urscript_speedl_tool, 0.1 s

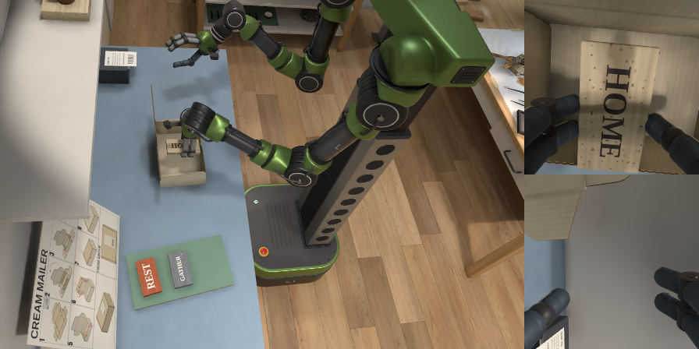R -118 1043 1085, -87 21 -44, -19 -98 -9, 69, tips 0 -44 146, 12 43 147, -12 43 147. L -59 1211 846, -13 99 -5, -20 3 98, 50, tips 0 35 145, 12 -32 146, -12 -32 147. Base. Camera 1313, 14 84 53, 99 -17 0

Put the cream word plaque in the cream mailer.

speedl(in_tool([0.000, 0.000, 0.000, 0.00, 0.00, 0.00]), a=5) # right
rq_move(114) # right
set_thumb([0.000, 0.000, 0.000]) # right
set_index([0.000, 0.000, 0.000]) # right
set_middle([0.000, 0.000, 0.000]) # right
speedl(in_tool([-0.016, 0.015, 0.178, -0.04, -0.15, 0.00]), a=5) # left
rq_move(183) # left
set_thumb([0.000, 0.000, 0.000]) # left
set_index([0.000, 0.000, 0.000]) # left
set_middle([0.000, 0.000, 0.000]) # left
set_base([0.000, 0.000, 0.00])
